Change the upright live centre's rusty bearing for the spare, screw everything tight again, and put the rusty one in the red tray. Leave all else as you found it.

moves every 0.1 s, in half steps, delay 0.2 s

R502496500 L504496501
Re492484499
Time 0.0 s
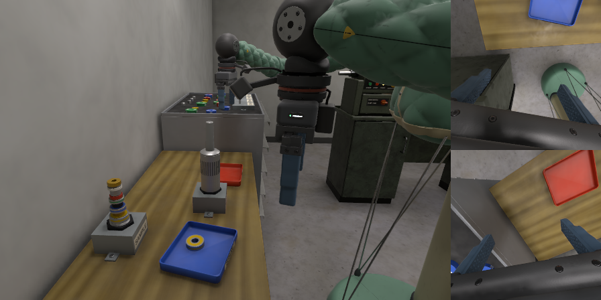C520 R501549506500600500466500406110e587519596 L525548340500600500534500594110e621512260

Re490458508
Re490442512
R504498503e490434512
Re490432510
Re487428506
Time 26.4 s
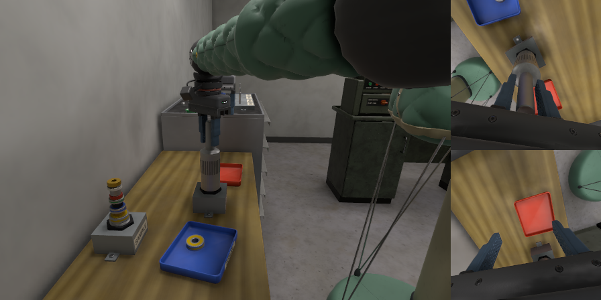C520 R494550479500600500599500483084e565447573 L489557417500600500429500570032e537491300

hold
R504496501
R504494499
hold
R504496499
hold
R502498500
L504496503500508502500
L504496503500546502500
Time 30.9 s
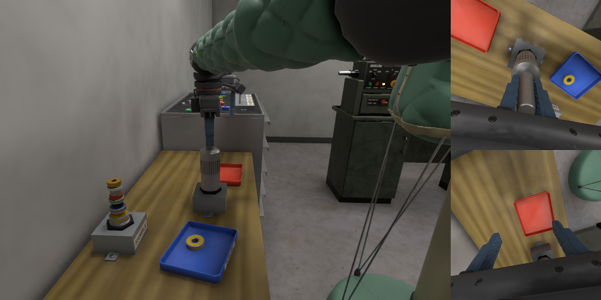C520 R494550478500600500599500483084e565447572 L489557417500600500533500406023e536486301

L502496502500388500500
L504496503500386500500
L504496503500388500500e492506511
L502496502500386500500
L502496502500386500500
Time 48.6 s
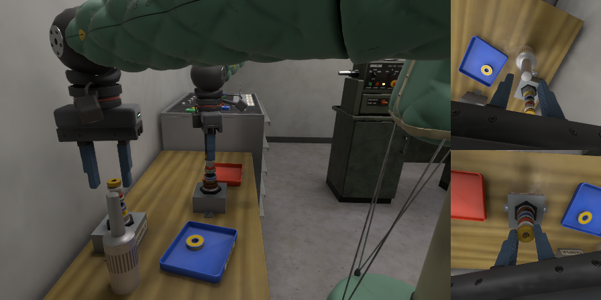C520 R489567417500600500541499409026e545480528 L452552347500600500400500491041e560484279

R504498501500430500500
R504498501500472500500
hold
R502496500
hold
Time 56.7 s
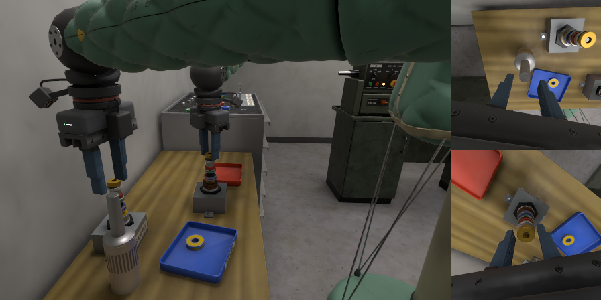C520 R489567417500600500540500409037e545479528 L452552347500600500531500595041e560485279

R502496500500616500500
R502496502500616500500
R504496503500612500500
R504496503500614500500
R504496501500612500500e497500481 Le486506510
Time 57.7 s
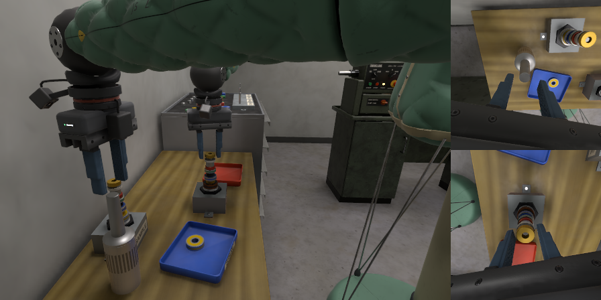C520 R489567417500600500401500510037e545476527 L452552347500600500531500595041e560485279

R502496500500616500500
R502498500500614500500e498498479
R504496501500614500500
R504496501500614500500
R504496501500616500500
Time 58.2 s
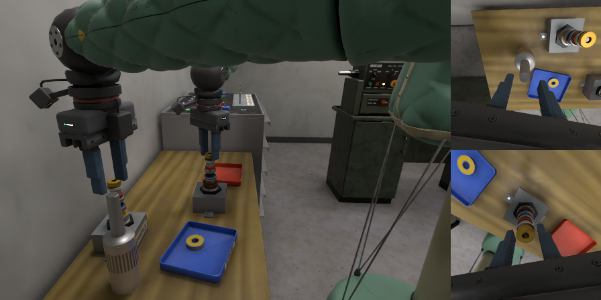C520 R489567417500600500449500586037e545473525 L452552347500600500531500595041e560485280

R502496500500616500500
R504496503500614500500
R504498501500614500500
R502496500500614500500e497492473
R502496500500612500500
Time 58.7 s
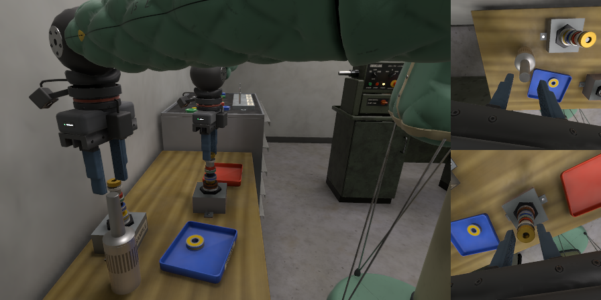C520 R489567417500600500558500581037e545469524 L452552347500600500531500595041e560485280

R502496502502610500500
R504498503500588500500
R504496503500560500463
R504496503500530500500
R502496500500512500500
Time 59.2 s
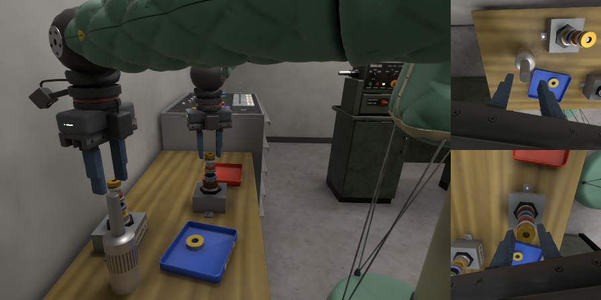C520 R489567417500600500599500514037e545464522 L452552347500600500531500595041e560485279

hold
hold
hold
hold
R502496500500454500500
R502496500500406500500
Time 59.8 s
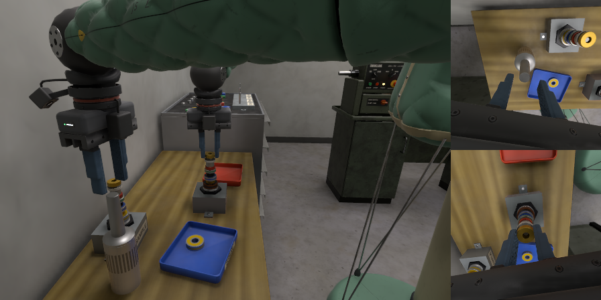C520 R489567417501600500600499508026e545464522 L452552347500600500531500595041e560485280

R504496503500386500500
R504496503498386502500
R504496501498386500500
R504496501500388500500
R504496501500386500500
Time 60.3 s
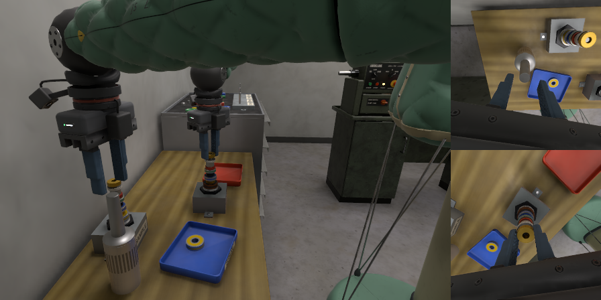C520 R489567417500600500545499590026e545469524 L452552347500600500531500595041e560485279

R504496501500388500500
R504496501500388500500
R504496503500386500500
R504496503500386500500e498520489
R504496503500384500500
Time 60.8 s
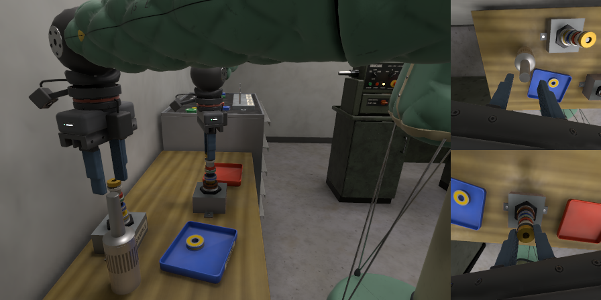C520 R489567417500600500445500583026e545473526 L452552347500600500531500595041e560485279

R504496501500388500500
R502496502500388500500
R502496502500388500500
R502496502500386500500
R504496503500384500500
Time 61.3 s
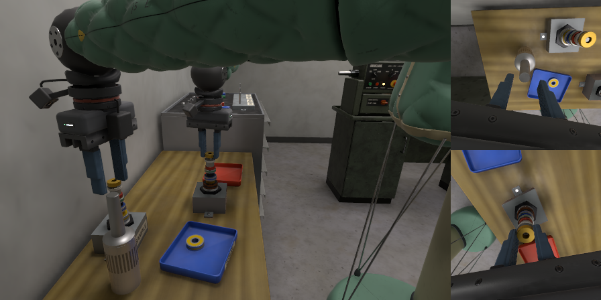C520 R489567417500600500400500496026e545476527 L452552347500600500531500595041e560485279

R504496503500384500500
R502496502500386500500
R502496502500386500500
R502496502500386500500
R502496500500384500500e495510481
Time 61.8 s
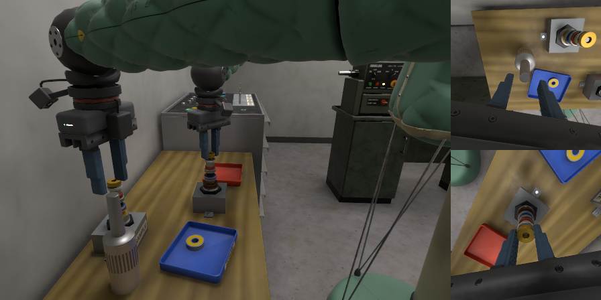C520 R489566417500600499444500417026e545479528 L452552347500600500531500595041e560485280

R502496500502384500500
R504496501502384500500
R504496503500386500500
R502496502500390500500
R502496502500414500500
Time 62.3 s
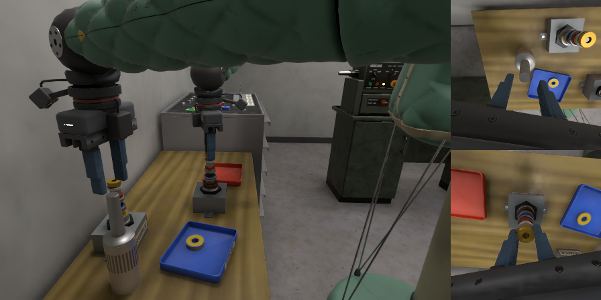C520 R489566417500600500545500411026e545480528 L452552347500600500531500595041e560485280

R502496500500440500510
R502498500500468502500
hold
R504498503500498500500
hold
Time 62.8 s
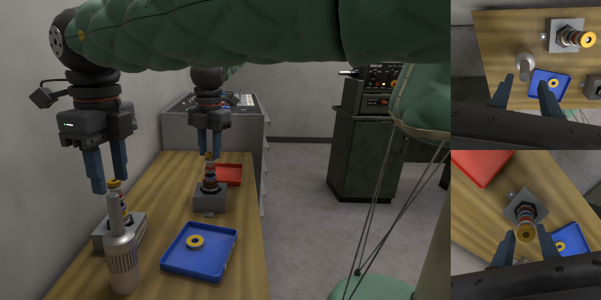C520 R489567417500600500581500441036e545481528 L452552347500600500531500595041e560485279

R504496501
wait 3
R504496503500546500500
R504496503500592500500
R502496500500614500500
R502496500500614500500e496498479
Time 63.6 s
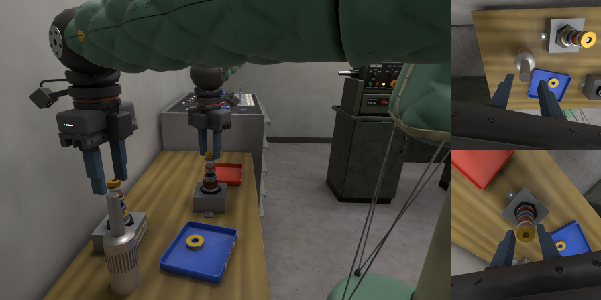C520 R489566417500600500558499419036e545481528 L452552347500600500531500595041e560485279

R502496500502614500500
R502496502502616500500
R504498503500614500500
R504498503500612500500
R504496503500616500500
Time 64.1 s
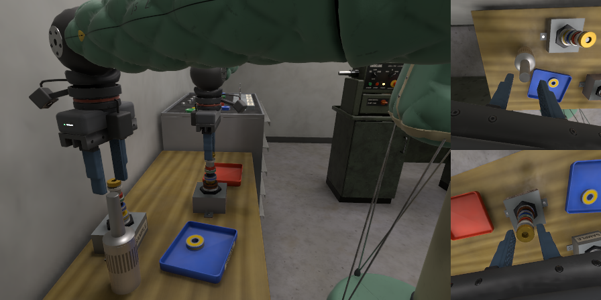C520 R489566417500600500469500405036e545478527 L452552347500600500531500595041e560485279

R504496501500614502500
R502496500500614502500
R502496500500612500500
R502496500500614500500
R504496501500616500500
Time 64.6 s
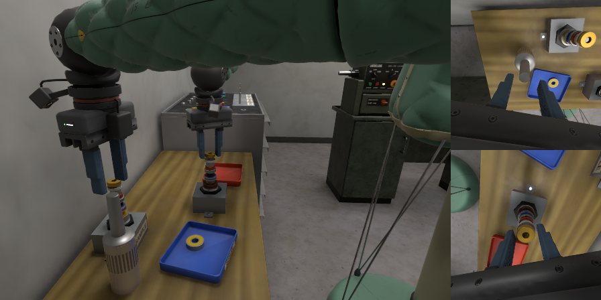C520 R489566417500600500401500489036e545476527 L452552347500600500531500595041e560485279

R504496503500614502500
R504496503500614502500e496498479
R504496503500614500500
R504498501500614500500
R504500501500614500500
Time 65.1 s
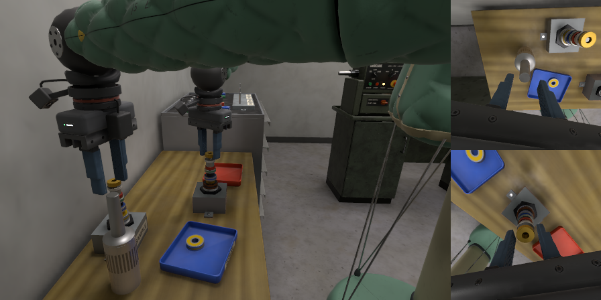C520 R489566417500600500441500581036e545473526 L452552347500600500531500595041e560484280

R502496500500612500500
R502496500500612500500e496496475
R502496500500616500500
R504494501500612500500
R504496503500614500500
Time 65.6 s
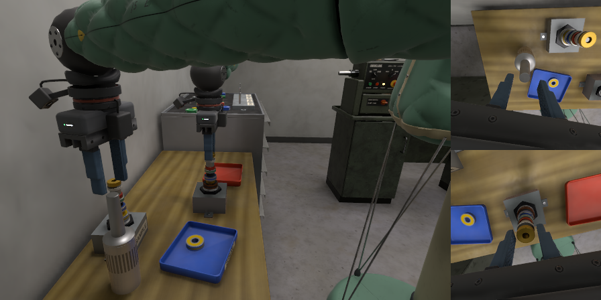C520 R489567417500600500540500592036e545470524 L452552347500600500531500595041e560485280

R504498503500614500500
R502496502500610500500
R502496500500588500500
R502496500500558500464
R504498501500532500500
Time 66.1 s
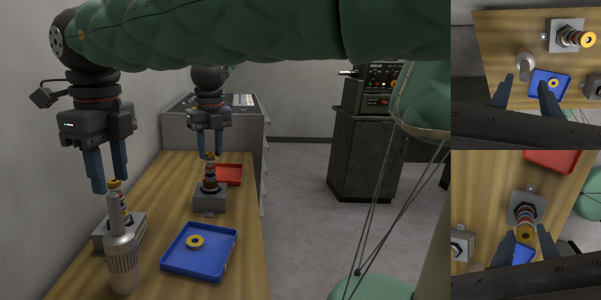C520 R489566417500600500598500519036e545466523 L452552347500600500531500595041e560485280

R504496503
hold
hold
hold
hold
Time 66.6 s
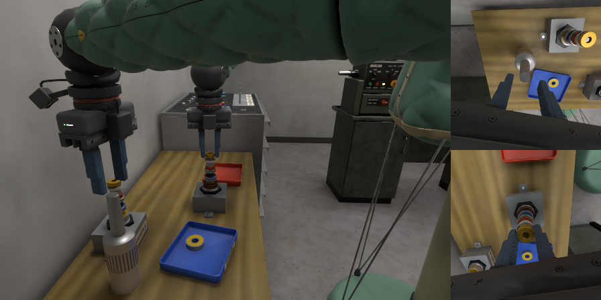C520 R489566417500600499600500505027e545465523 L452552347500600500531500595041e560485280

R504496503502454500500
R504496503502408500500
R502496502500388500500
R502496502500386500500
R502496502500386500500
R504496501500384500500
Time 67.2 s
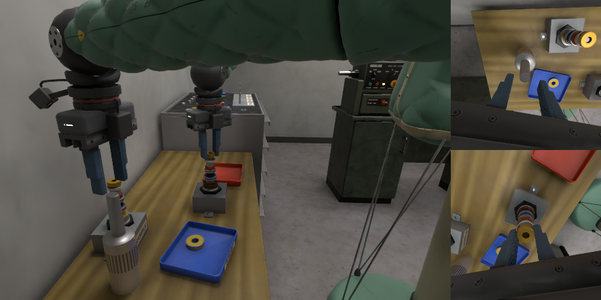C520 R489566417500600500571500571027e545469524 L452552347500600500531500595041e560485280

R504496501502388500500
R502496500500386502500e497520485
R502496502500386500500
R502496502500388500500
R502494502500384502500
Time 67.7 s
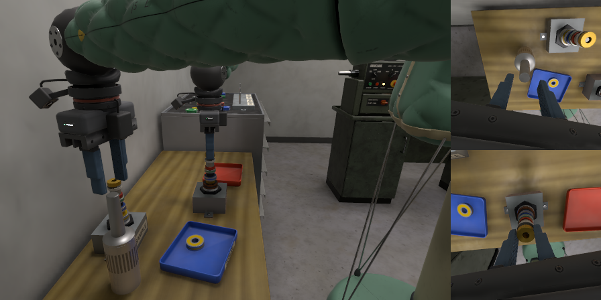C520 R489566417500600500464500593027e545472525 L452552347500600500531500595041e560485280

R502494502500390502500
R504496501500400500500
R504494501500422500500
R502482500500454500500
R502468502
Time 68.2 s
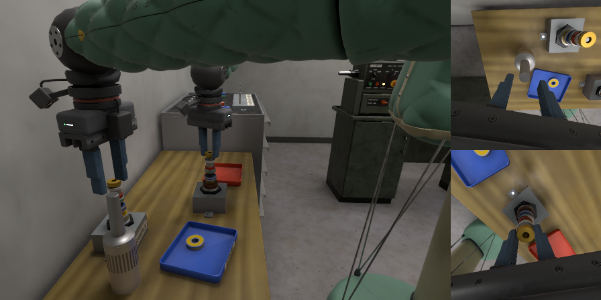C520 R489566417500600500406500534027e545475527 L452552347500600500531500595041e560485280

R504472501
R504488501500500500500
hold
hold
R488490510 L511496518
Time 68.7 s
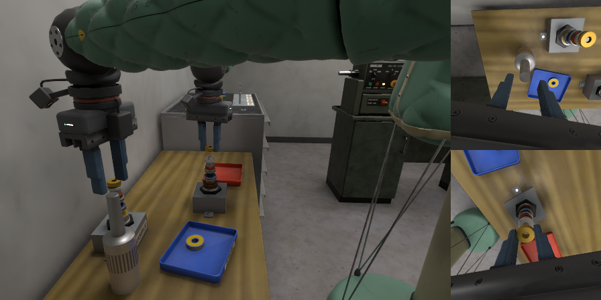C520 R489562417500600500405500531027e545473527 L452552347500600500531500595041e560485279

R470486523 L524496539
R449504538 L537494565
R435534545 L548494588
R431558547 L552496598
R431570545 L555498603e465506526
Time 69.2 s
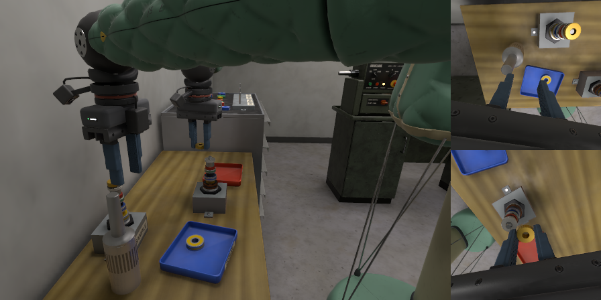C520 R479564424501600500405501531027e545476528 L459552359500600500530500595041e558485281

R436574542 L553498601e465504526
R438576542 L555496601
R440574542 L556496599
R440578540 L557496601
R447578535 L555496603
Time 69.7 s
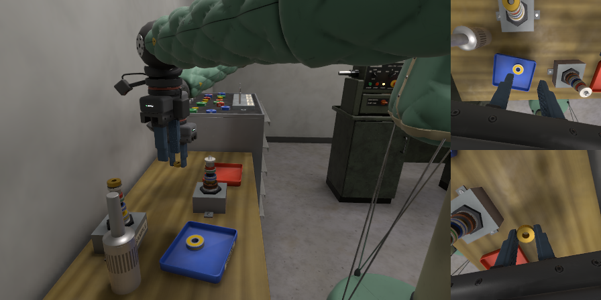C520 R459587436501600500405501531027e545491524 L474552389500600500530500595041e551487286

R459578527 L553498601e449510548
R479562515 L552506596e448510552
R495540505 L549518590e450518554
R502520500 L539548570e459530548
R504506501500500502513 L525568541e474532534
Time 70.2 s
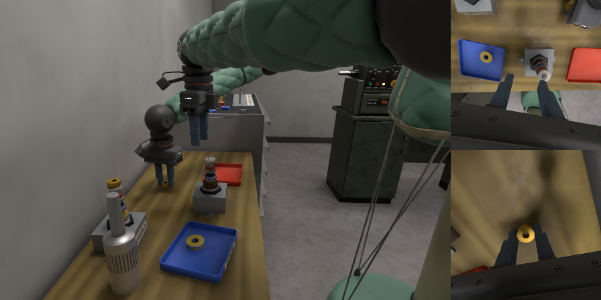C520 R451604441500600500405500531027e545504516 L487556414500600500531500595041e539489298

L513564519
L505546505
R502498498 L502522500
L502510500
hold
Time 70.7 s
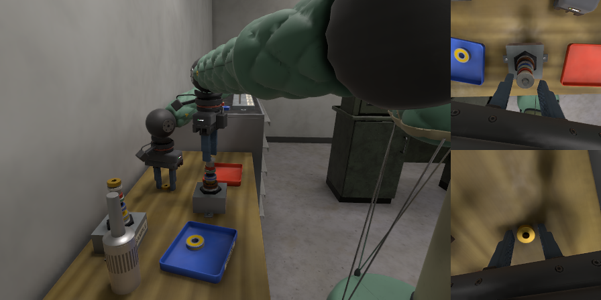C520 R451604441500600500405500531040e546505516 L489569417500600500531500595041e536495302

hold
L502496502500500500460
hold
L504496501
hold
hold
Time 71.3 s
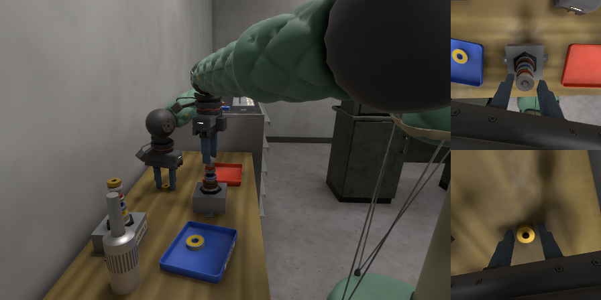C520 R451604441500600500405500531040e546505516 L489569417500600500531500595028e536495302

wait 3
L502474502
L502454502
L502454498
R504494501 L499470494
R504474499 L486482475
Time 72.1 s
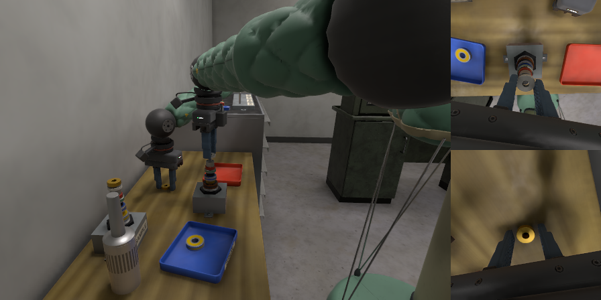C520 R451604441500600500405500531040e546505516 L489563417500600500531500595028e537493301

R504448499 L471496454
R518418491 L462518437
R536404482 L458540428e520504481
R550402472 L458558430
R561412464500500498503e497448504 L459568434
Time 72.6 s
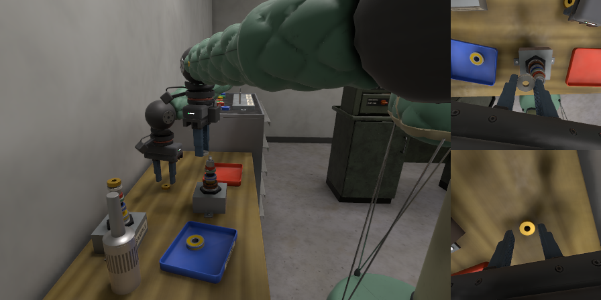C520 R453593439500600500405499531040e545495521 L482564407501600500531499595028e542492295

R565420463 L462572439
R568418459 L460572436
R570422459 L462574437
R572422458 L464576439
R577442455 L470576450
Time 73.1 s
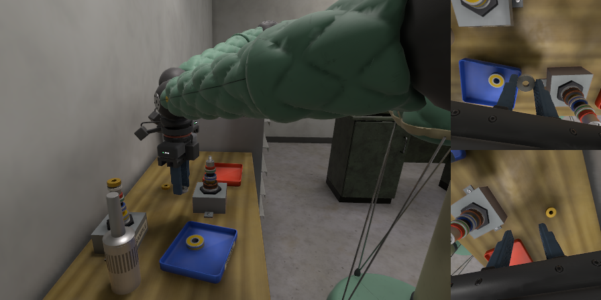C520 R469571430500600500405500531043e545479527 L471583389501600500531499595028e546496292

R582462451 L476574461
R568494461 L487558480
R550520472 L495540493
R527552486 L502520502
R511570496 L502506502500500502514
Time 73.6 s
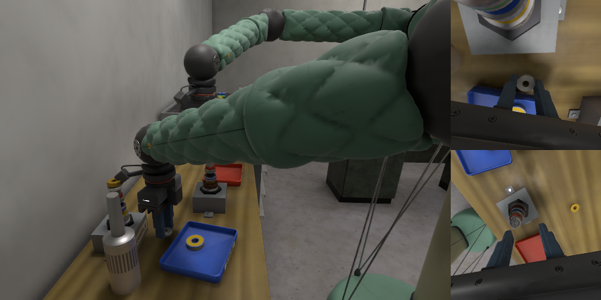C520 R487562418500600500405500531043e545474527 L464602378501600500531500595028e546501293

R504562501
R502542500
R502520500
R504508501
hold
